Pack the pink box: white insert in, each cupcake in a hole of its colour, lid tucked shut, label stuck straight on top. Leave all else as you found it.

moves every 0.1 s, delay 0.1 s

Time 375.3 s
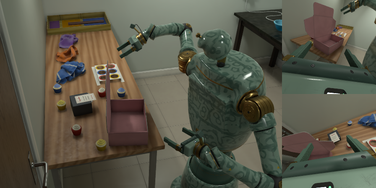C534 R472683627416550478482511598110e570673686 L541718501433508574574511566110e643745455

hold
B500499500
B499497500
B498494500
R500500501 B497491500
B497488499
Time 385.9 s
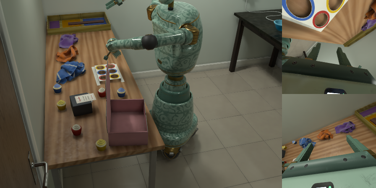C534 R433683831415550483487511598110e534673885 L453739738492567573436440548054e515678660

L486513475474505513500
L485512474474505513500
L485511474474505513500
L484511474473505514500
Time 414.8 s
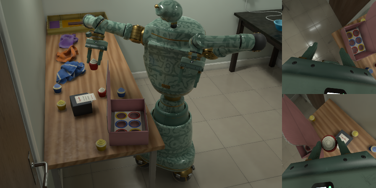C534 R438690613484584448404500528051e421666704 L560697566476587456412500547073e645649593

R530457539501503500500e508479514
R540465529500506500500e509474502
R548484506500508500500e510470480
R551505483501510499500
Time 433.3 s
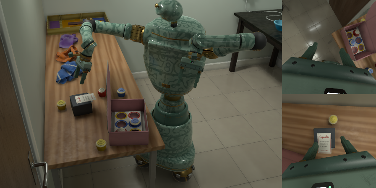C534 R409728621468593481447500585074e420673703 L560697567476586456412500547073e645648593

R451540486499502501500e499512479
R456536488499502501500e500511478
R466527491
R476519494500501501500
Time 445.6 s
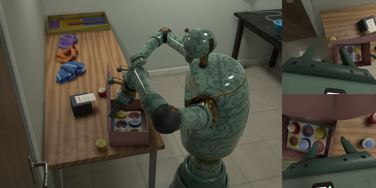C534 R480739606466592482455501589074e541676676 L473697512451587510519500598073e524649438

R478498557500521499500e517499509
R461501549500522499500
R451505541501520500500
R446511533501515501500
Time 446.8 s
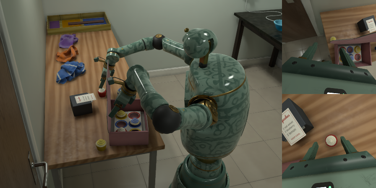C534 R441749649462593499500501600074e530684667 L473697512451586510519500598073e524648438

hold
R500509501500500500497
R500520501500500500496
R500528501
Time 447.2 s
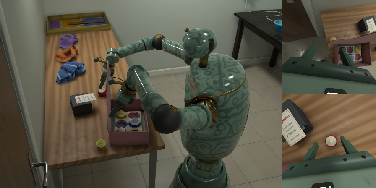C534 R441750650461592500500500600072e530684667 L473697512451586510519500598073e524648438

R500528501500500500497
R500525501
R501519501500500500497
R500510500
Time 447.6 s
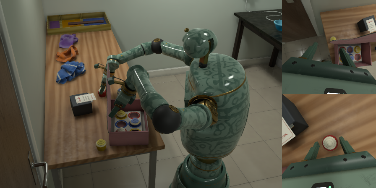C534 R441761650462593500500500600067e529690666 L473697512451587510519500598073e524649438

R500503500500500500497
hold
R501499500500500500497
hold
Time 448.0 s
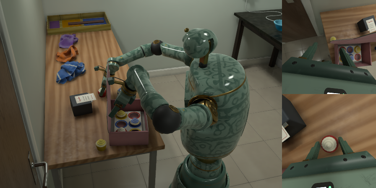C534 R440764650462593500500500600061e528692665 L473697512451586510519500598073e524648438

R501499500500500500497
hold
R500500500500500500497
hold
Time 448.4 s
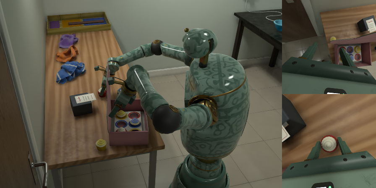C534 R441764650462593500500500600055e528692665 L473697512451587510519500598073e524648438

hold
hold
R501500500500500500497
R501498500500500500496
R501490500e501491502
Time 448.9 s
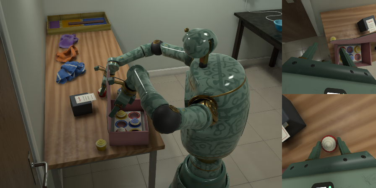C534 R440764650462593500500500600051e528692665 L473697512451587510519500598073e524648438

R502479499
R507468496500498501500
R515464492500495500500
R528467484500491500500
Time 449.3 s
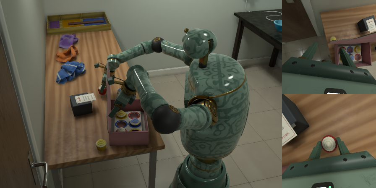C534 R442757650462592499499500600049e530687667 L473697512451587510519500598073e524649438

R540475475500487500500
R548482468500486500500
R550484463500486500500
R547482459500488499500
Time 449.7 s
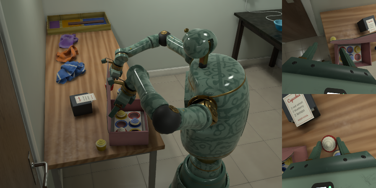C534 R456746640462592494484500599049e540680675 L473697512451587510519500598073e524649438

R543479457499491499500
R540479454499493499500e505485501
R539481452500494500500
R537488449500493500500
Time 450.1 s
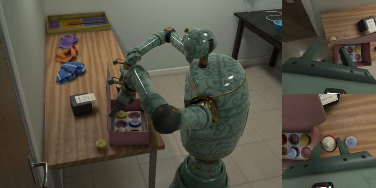C534 R474738623463592488470501595049e545676679 L473697512451587510519500598073e524649438

R535498447499491499500
R530506449499489499500
R525511455500489499500
R518511465500491500500
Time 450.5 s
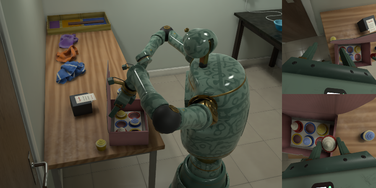C534 R486735605464592484461500592049e539673674 L473697512451587510519500598073e524648438

R512508477499494500500
R507504488
hold
R501499500500499500500
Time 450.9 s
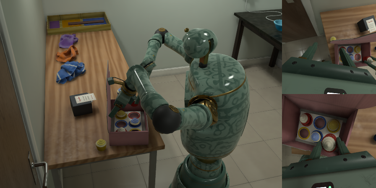C534 R493740592466592481451501587049e533675669 L473697512451587510519500598073e524648438

R500499500
hold
R500501500
R500508500
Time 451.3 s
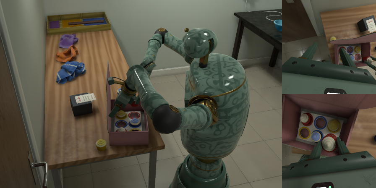C534 R493740592467592480450501587049e533675669 L473697512451586510519500598073e524648438

R500517499
R500527498e493512495
R499532497499500499500
R499530497
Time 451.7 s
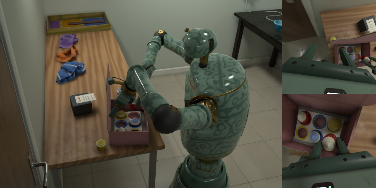C534 R493746591467592480450501587049e532678669 L473697512451586510519500598073e524649438

R500525498
R500520499
R501517500
R501514500
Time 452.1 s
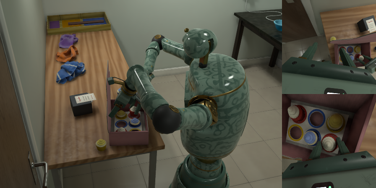C534 R493758590468592480450502587049e530685667 L473697512451586510519500598073e524649438

R501513500
R500508500
R501503500500500500514
hold
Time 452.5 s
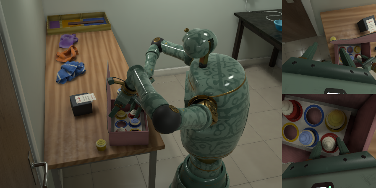C534 R493763591468592480450502587049e529688667 L473697512451587510519500598073e524649438

hold
R500499500
hold
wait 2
R500489500
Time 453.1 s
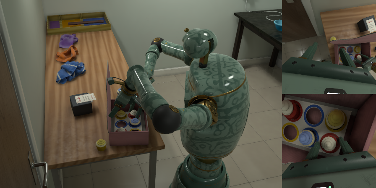C534 R493763591467592480450502587063e529688667 L473697512451587510519500598073e524649438

R500478500
R501467500e503477502
R500461502500501500511
R494458511500505501500
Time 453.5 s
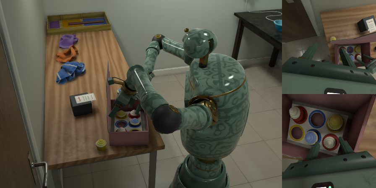C534 R493753591467592480451502587066e530684667 L473697512451586510519500598073e524649438

R487462524500510501500
R478478540500516501500
R471495553500520502500
R469502561500516503500
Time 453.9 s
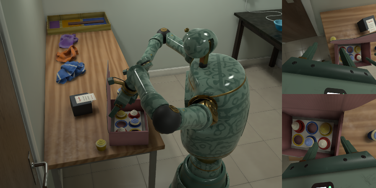C534 R486741602463592485466501594074e536676672 L474697512451586510519500598073e524648438

R472501563500510504500e531503520
R478504564500509504500
R483509565500511503500
R488515561500513502500
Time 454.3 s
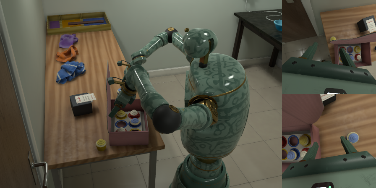C534 R475742628457590491482501598074e548678680 L473697512451586510519500598073e524648438

R490515554500513502500
R493512541501511502500
R496507527501507501500
R498504513
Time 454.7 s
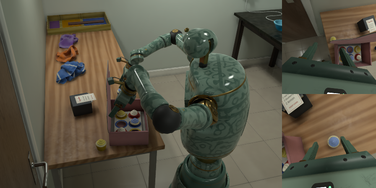C534 R471748649454589499498500600074e557682685 L473697512451586510519500598073e524648438

R500501504500502500500
hold
hold
R500509499500500500497
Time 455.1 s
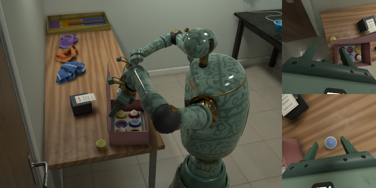C534 R471749651454589500501501600074e557683685 L473697512451586510519500598073e524648438

R500519499500499500496
R500527499
R501528499501500501497
R501525499e494507498
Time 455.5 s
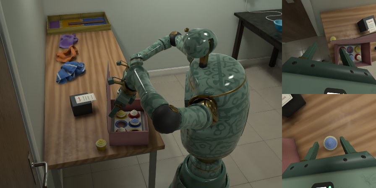C534 R471757651454589500500500600067e556686684 L473697512451587510519500598073e524648438

R501519500500500500497
R500510500
R500503500500500500497
hold
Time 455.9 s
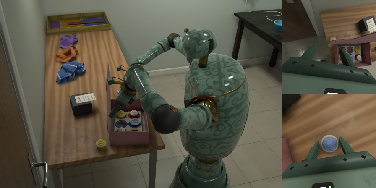C534 R471764651454589500500500600061e554688684 L473697512451586510519500598073e524649438

R501500499500500500497
R501500499
R501499500500500500497
R500499500
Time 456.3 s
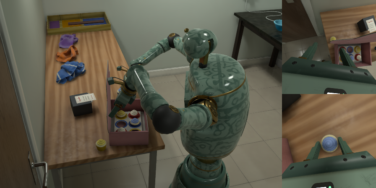C534 R471764650454589500500500600055e554688684 L473697512451586510519500598073e524649438

R500499500500500500497
hold
hold
R501499500500500500497
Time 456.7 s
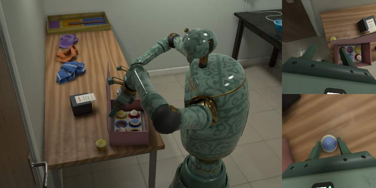C534 R471764651454589500500500600052e554688684 L473697512451587510519500598073e524649438

hold
hold
hold
R500490500
R500479499
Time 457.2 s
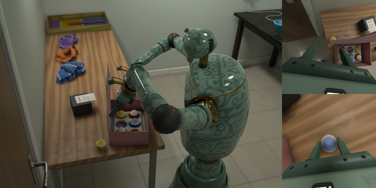C534 R471764651454589500500500600050e554688684 L473697512451586510519500598073e524649438

R500467493500498500500
R499462486500496500500
R496462471500492500500
R494466457500488500500e483484492
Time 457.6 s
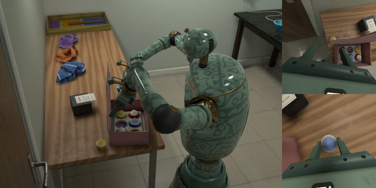C534 R471754649454589499499500600050e555684684 L473697512451586510519500598073e524649438

R495472446500485500500e475485487
R499477440500484500500e473487485
R506480437500484500500e474488484
R511483438499484500500e476487483
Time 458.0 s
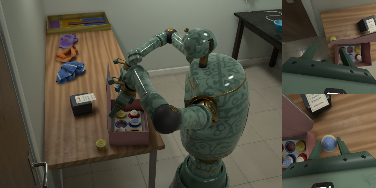C534 R469740627455589490478500598050e546678679 L473697512451587510519500598073e524649438

R515486437499483500500e475489481
R515491437499482500500
R512498437499482500500
R508504436499481500500
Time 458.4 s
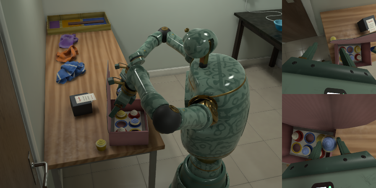C534 R474735601459589479456500590050e536674671 L474697512451587510519500598073e524649438

R504508443500483500500
R501510450500485500500
R499508464499489500500
R500506476499492500500
